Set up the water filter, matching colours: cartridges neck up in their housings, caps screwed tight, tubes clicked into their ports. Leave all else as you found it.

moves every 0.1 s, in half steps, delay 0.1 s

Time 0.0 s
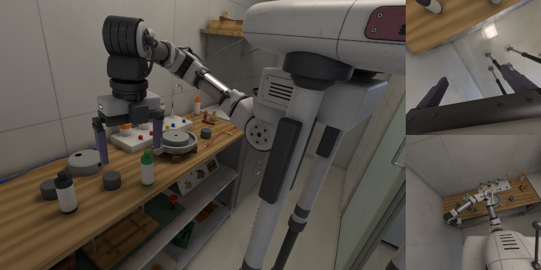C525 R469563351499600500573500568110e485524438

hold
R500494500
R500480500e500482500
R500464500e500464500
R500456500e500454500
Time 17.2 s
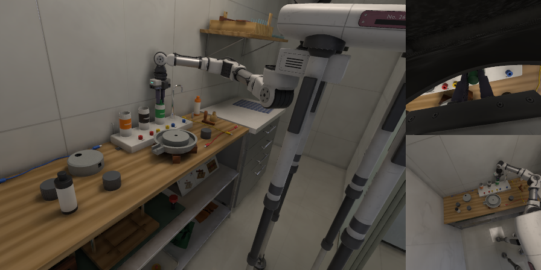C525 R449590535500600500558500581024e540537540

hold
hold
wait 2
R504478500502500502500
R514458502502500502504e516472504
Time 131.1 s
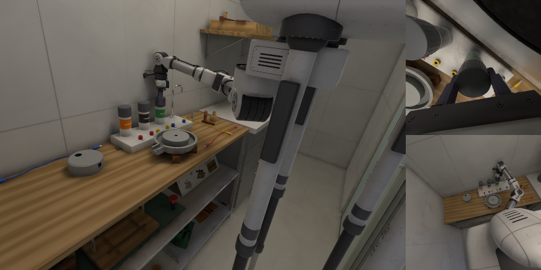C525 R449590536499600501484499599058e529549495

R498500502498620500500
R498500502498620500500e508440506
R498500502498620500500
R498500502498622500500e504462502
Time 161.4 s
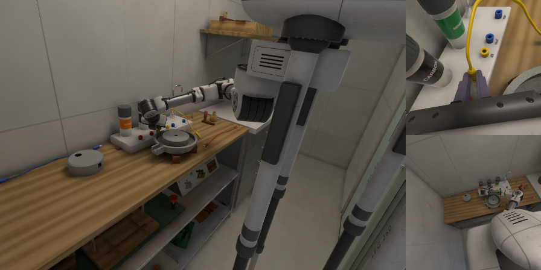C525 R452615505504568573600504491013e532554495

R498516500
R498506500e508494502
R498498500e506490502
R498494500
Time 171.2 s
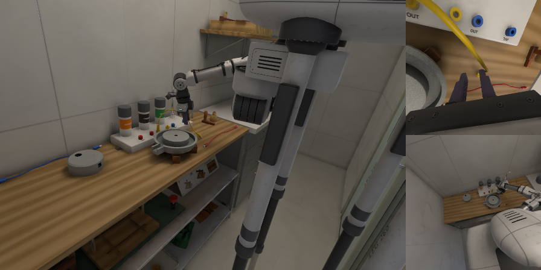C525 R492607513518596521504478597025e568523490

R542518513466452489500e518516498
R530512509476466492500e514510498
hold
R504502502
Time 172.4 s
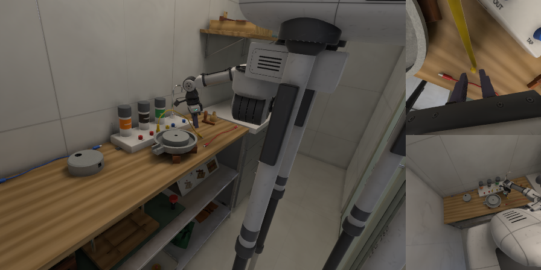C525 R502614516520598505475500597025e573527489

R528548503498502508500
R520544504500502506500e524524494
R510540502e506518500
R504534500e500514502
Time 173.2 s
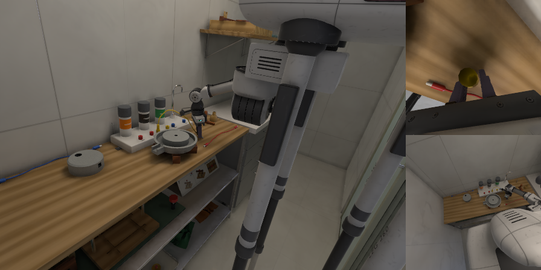C525 R507627517515599504476500597025e578535488

hold
R500500500500500500475
hold
hold
hold
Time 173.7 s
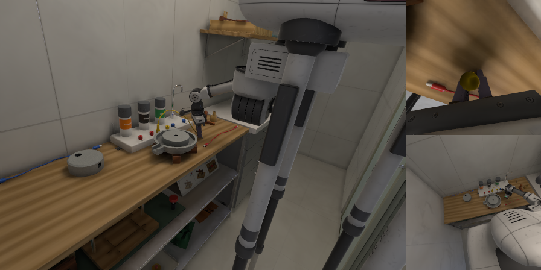C525 R507627517515599504476500597013e578535488

hold
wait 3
R498484500500500502500
R488464500500502506500
R460444503500506522500
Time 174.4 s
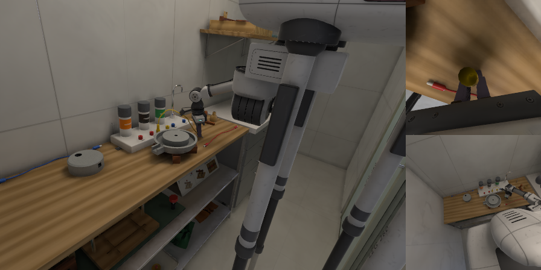C525 R506624517513599504476499597012e579534488

R430438503499512538500
R408436506499514550500e532518487
R398438506499516556500e526524490
R390448506497520560500
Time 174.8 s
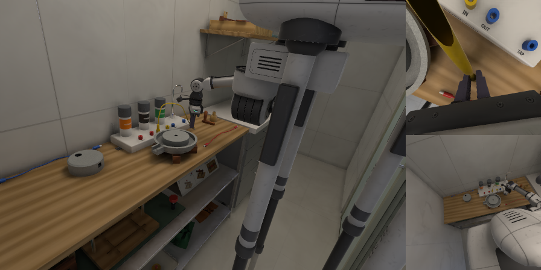C525 R493613517488599504484494599012e583535486

R386462506495522562500
R384474506491524564500e510582496
R390482506491522560500e502584496
R420498503493516544500e498568496
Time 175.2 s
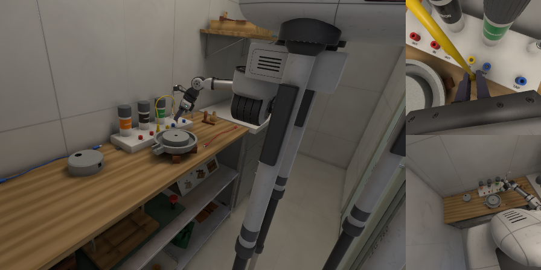C525 R470605518448586504502496600012e585547485

R452512501496510526500
hold
R494506500
R500502500500500500500
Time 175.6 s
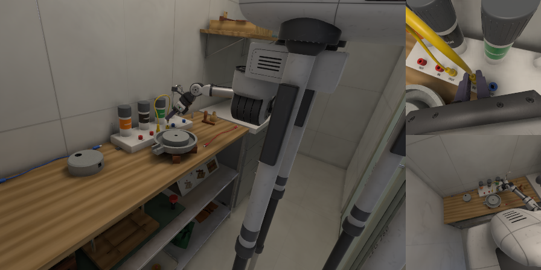C525 R461606519435576506509500600012e585557485

hold
hold
R500506500500500498500
R500514498498500496500
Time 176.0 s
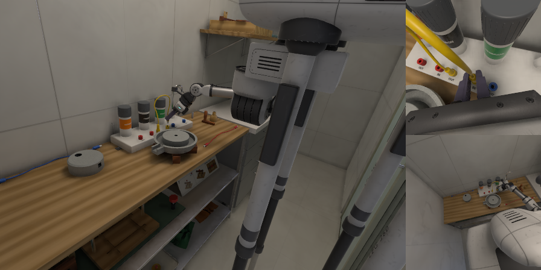C525 R461607519436576506509500600012e584557485

R498518498
R500520498498500498500
R500518498500500498500
R500516500
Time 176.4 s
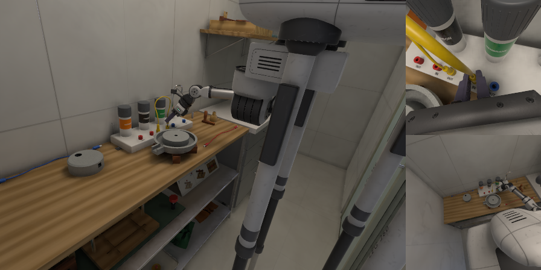C525 R461611518437577505509501600012e583559485

R500514500
R500514500
hold
hold
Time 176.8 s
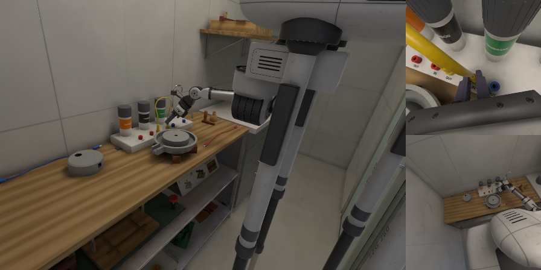C525 R461612518436577505509500600012e583559485

hold
R502512500
R502512500
R502514500
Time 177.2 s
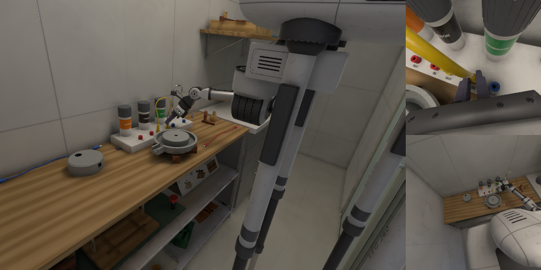C525 R461612518436577505509500600012e583560485

R502514500
hold
hold
R502524500
R502532500
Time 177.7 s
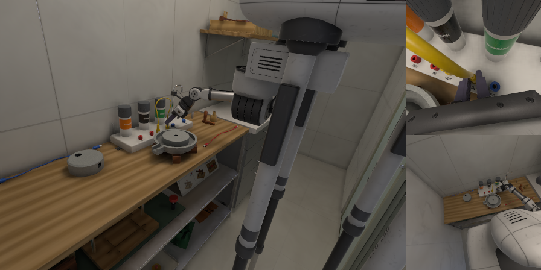C525 R461612518436577506509500600012e583560485

R502540500
R502548500
R500548500e490506504
R500536500
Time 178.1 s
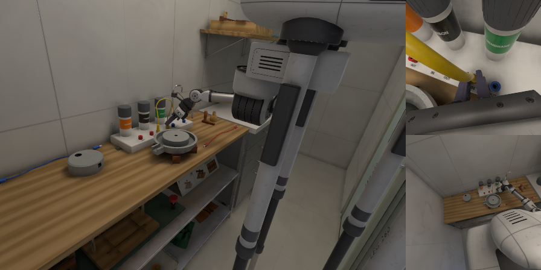C525 R461614518435575506509500600012e584562484

R500528500
R500518500
R500508500
R500498500
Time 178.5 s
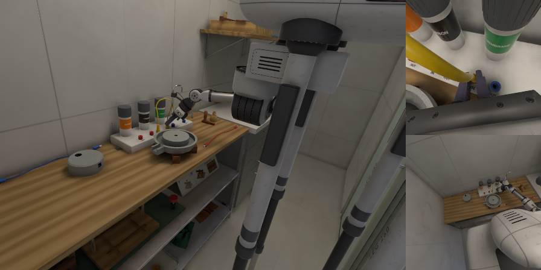C525 R461614518436577506509500600012e583561485

R500496500
hold
hold
R500498500500500500500
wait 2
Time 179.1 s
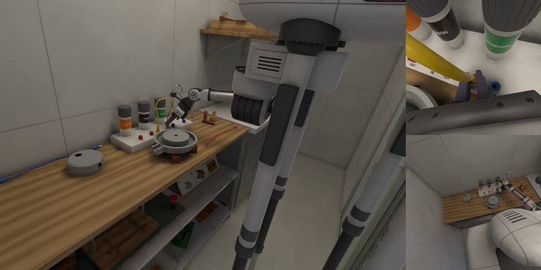C525 R461614518438578505509500600012e583560485

hold
R500498500500500500516
hold
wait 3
R502502498
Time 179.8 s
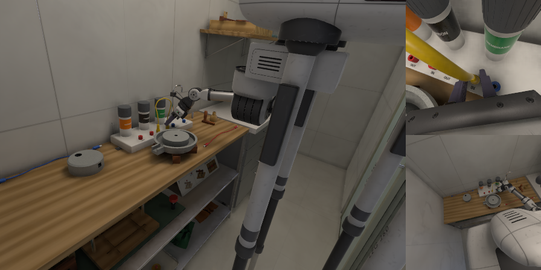C525 R461614518437578505509500600028e583560485

R504496498
R512480500
R518456500498500500500
R522432500
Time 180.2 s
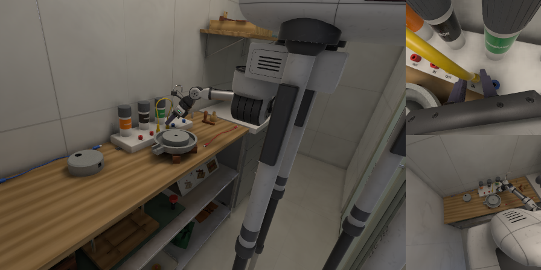C525 R462611518437578505509500600028e584559485

R520410498498502502497e522456494
R514396498496502502500e514446498
R508388498494502500500e504440502
R504386500492504500500e498446504
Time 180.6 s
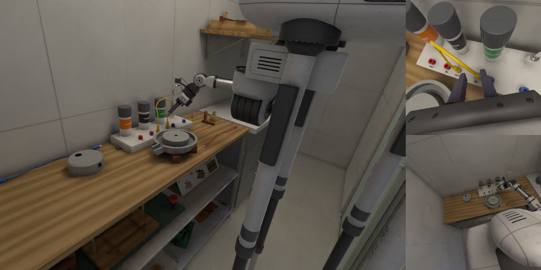C525 R466590518437578504510503599025e588548484

R512404498484510500500
R534446489464522499500
R552492485444534495500
R558526483434540493500
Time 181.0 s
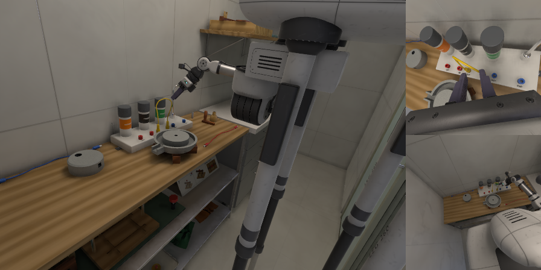C525 R472577516438579495524525594025e590543482

R558544483432542491500e528512483
R560552481434540487500
R562552481434540483500
R562554481436540479500
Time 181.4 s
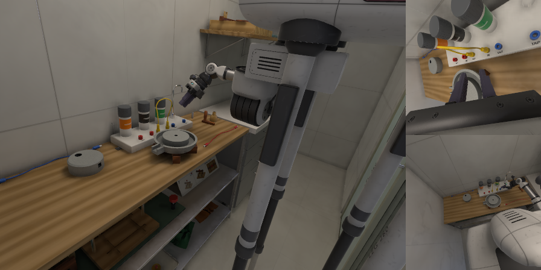C525 R484587512441577476552559562025e596547479

R560554481436540477500e516508488
R560554481438538473500e510502492
R562554481437538469500e508500494
R562554481437536467500e508500494
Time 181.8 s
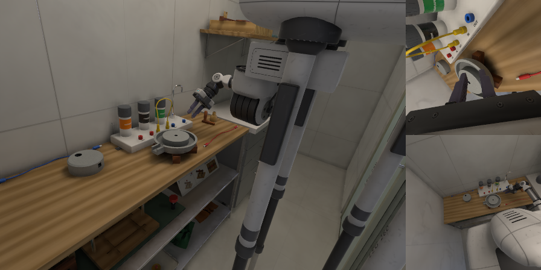C525 R494596509445574460572566522025e598548477

R562554481439536463500e502502498
R562550483441534461500e498494502
R562552483443532457500
R562554483443530455500
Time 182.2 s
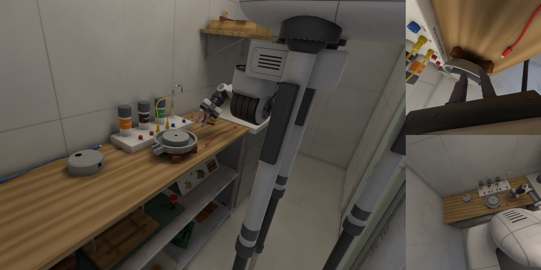C525 R509608505452566442588540472025e599548476

R558546483447528455500
R550542485455522461500
R536530489469516471500e488498508
R518514494484508484500
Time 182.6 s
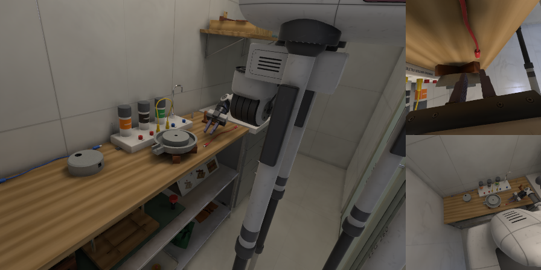C525 R519616502458557430587503451025e596549478

R506504498
hold
hold
R494510490
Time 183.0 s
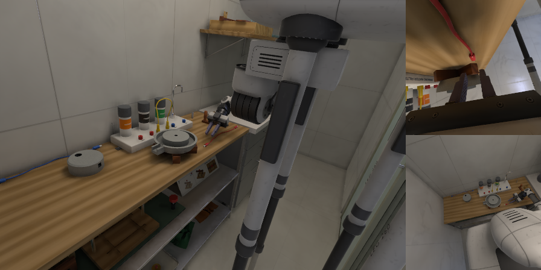C525 R519617502459557429586500450025e596549478

R490522478502500500500
R485534466
R485540466
R490540476
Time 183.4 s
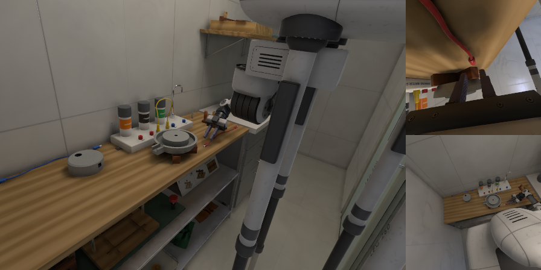C525 R517623496459557429586500450025e597552477

R496536492
R500528498
R500518500
R500508500e496494504
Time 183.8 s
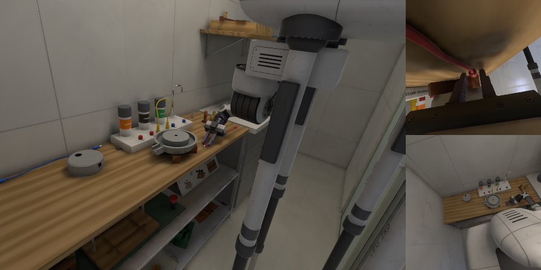C525 R516629495459557429586500450025e596555477

Re496492504
hold
R500504500502500500475
hold
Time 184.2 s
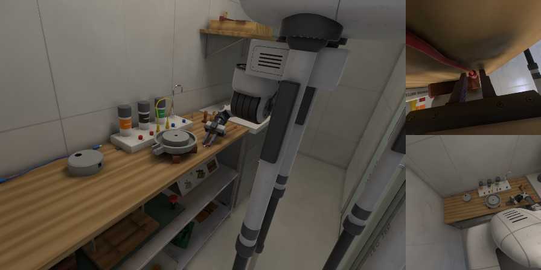C525 R516629495459557429586500450025e596554478

hold
hold
hold
hold
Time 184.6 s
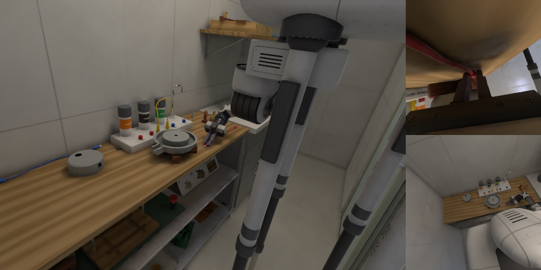C525 R517629495459557429587500450013e596554478

hold
hold
R496486500
R492464498502498502500
R484430488504494508500
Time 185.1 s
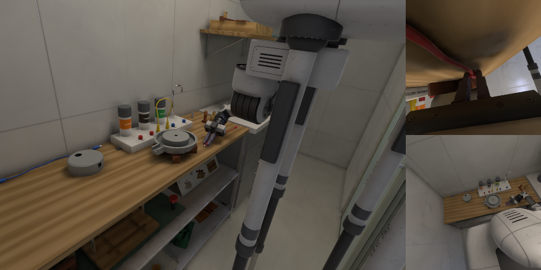C525 R516626495459558430587501450012e597553477

R472410477508488514500
R461402469512484520500e514460492
R451408463514480526500e510466494
R435426457523474532500e504482498
